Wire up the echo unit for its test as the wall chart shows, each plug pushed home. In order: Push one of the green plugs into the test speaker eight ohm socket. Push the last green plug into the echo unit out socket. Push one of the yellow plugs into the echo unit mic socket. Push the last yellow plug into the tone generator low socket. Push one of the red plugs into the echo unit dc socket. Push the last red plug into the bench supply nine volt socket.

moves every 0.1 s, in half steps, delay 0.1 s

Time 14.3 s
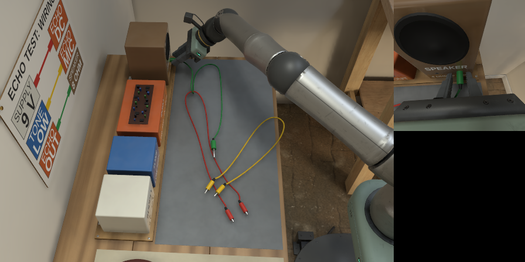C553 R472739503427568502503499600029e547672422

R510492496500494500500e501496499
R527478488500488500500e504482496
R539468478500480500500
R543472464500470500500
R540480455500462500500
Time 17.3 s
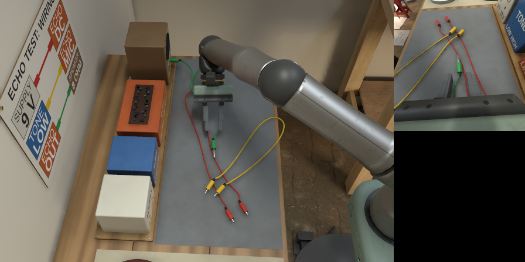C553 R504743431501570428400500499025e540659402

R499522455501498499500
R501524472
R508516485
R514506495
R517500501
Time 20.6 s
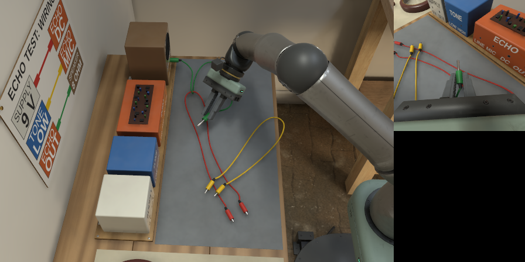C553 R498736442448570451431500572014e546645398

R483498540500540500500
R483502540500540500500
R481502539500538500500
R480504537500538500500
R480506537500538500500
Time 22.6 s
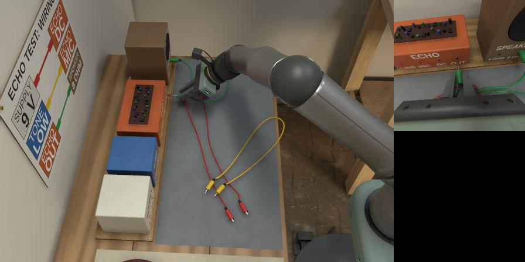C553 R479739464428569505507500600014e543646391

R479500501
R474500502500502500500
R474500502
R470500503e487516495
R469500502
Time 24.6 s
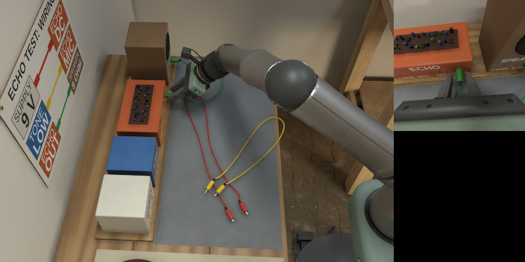C553 R474737464428569503505500600028e542647391

R558458463500472500500
R562464449500466497500e530460491
R561474436500464497500e525464485
R554486423499464499500e523466484
R550494419500464500500e520470484
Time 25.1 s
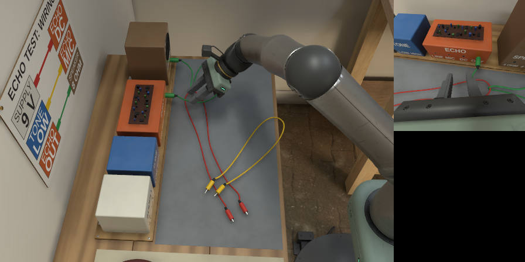C553 R490728449430570482475500597028e550635388

R543504414500464500500e516478482
R539512412499464499500e511484482
R535516411499464499500
R531520409500464497500
R526522410500464497500
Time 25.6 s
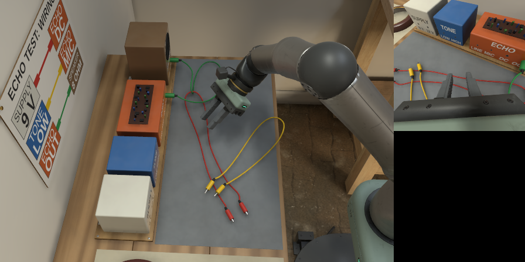C553 R500731425440570461445500584028e553630382

R523526410499464499500
R521530413500464500500e488506478
R516532414500464500500
R512532424501468499500
R504528442501474499500
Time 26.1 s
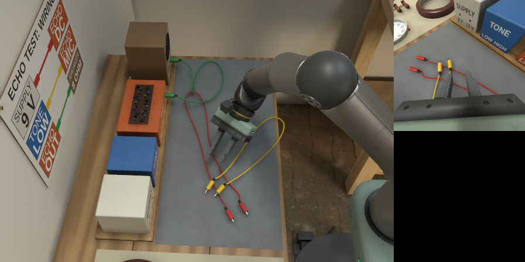C553 R505739402456571444421500561028e551631377

R499520460499484499500
R499510484499492499500
R501502499500498500500
hold
hold
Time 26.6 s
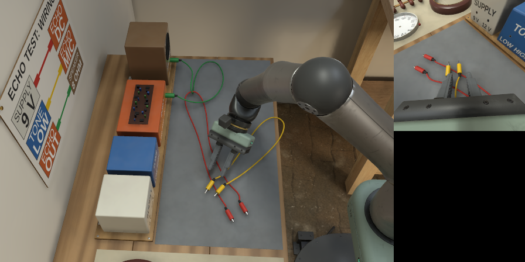C553 R505742397461571441416500555028e549633376

R487508482500500500491
R477518467
R477524467
R484524477500502500500
R485516489
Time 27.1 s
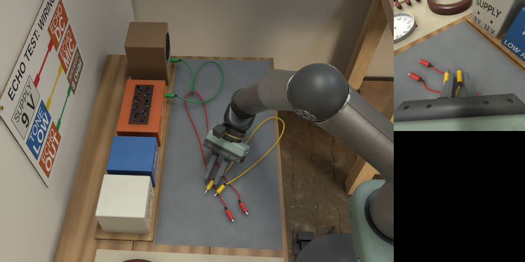C553 R501747390461571441417500555019e547635373

R487506504
R488500511
R488500508
R493500504
hold
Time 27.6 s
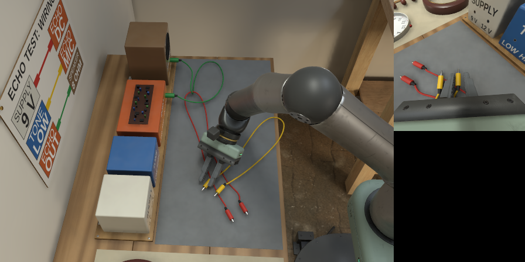C553 R498748392461571441417500556019e546637374

hold
R500506503e493508498
R501510504500500500481
hold
R501502501
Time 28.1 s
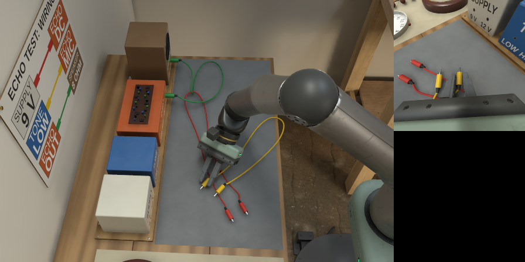C553 R498749392461571441417500555011e545638374

hold
hold
hold
R500498500
R497480508500508500500
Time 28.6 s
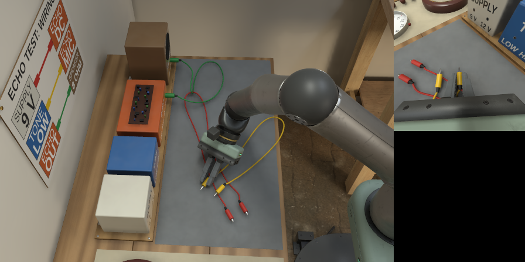C553 R498749392461571441417500556011e545638374

R494458520500518500500
R489454535500528500500
R484460550500534500500
R483470562500538500500
R482478566501538501500e508492503
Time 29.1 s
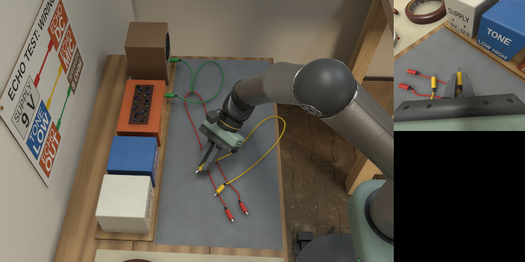C553 R495738403447571454435500576011e551631374

R477486567501538501500
R476490568500538500500
R479494571500538500500
R477498570500538500500
R476502568500538500500
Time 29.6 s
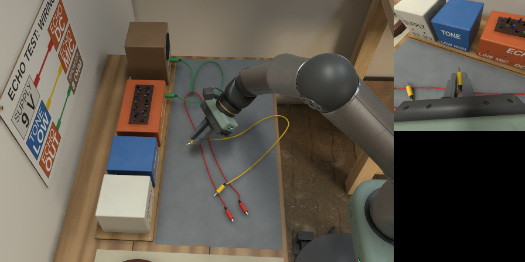C553 R489736422434571475465500594011e551631376

R476504568501538501500e487514501
R472506567501538501500e482518498
R468510560500538500500
R468512545500532500500
R473514530501524499500
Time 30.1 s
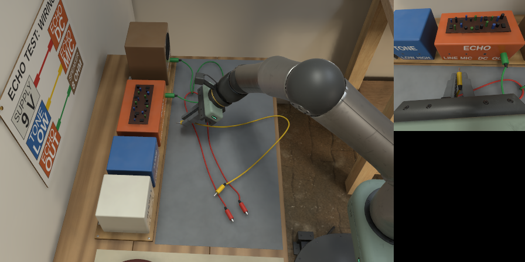C553 R481738439429571499499501600011e547636377

R484508515
R494502503501504501500
R500500500
R501500499500500500500
hold
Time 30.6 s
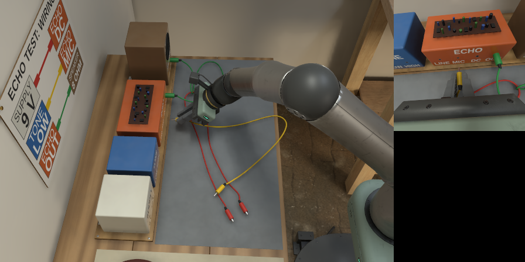C553 R479739441429571504505500600011e546637376

R497500500
R484500501500498503500
R472500502500498506500
R472500502500498506500
R477498499
R482500501
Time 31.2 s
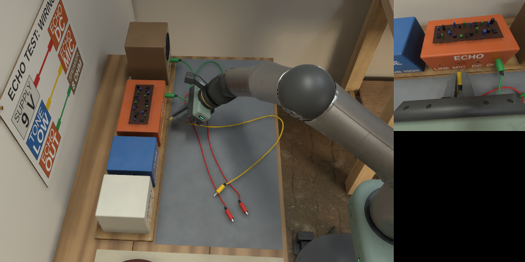C553 R474739441427568503504500600011e544639378

R482500501
R482500501
R479500501
R476500500
R474500502
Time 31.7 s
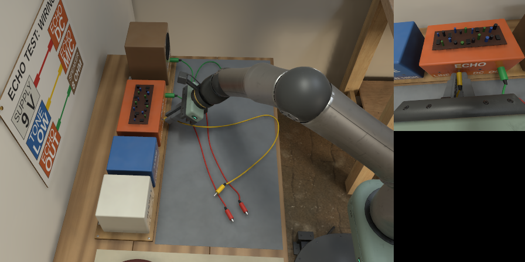C553 R470739441428569502504500600011e543641378

R477500502
R483500502
R493500501e496504493
R503500500
R506500500
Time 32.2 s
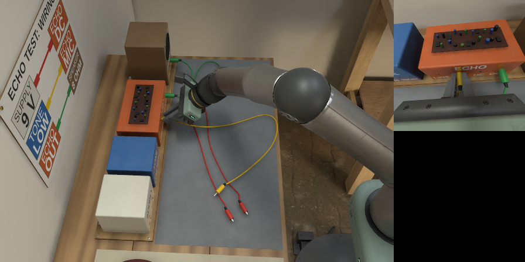C553 R469739441428569502504500600011e542641377

hold
hold
R506500500501500499514
hold
R504498499
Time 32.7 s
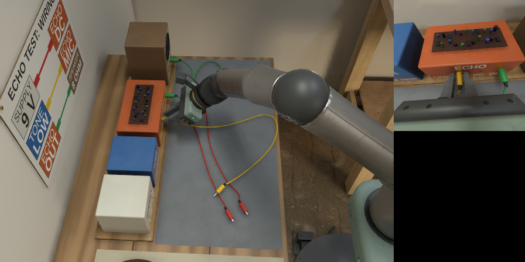C553 R469739441427568503504499600025e542641377

hold
R513492493499496499500
R535478484499490499500
R555468471500480500500
R568468453500470500500
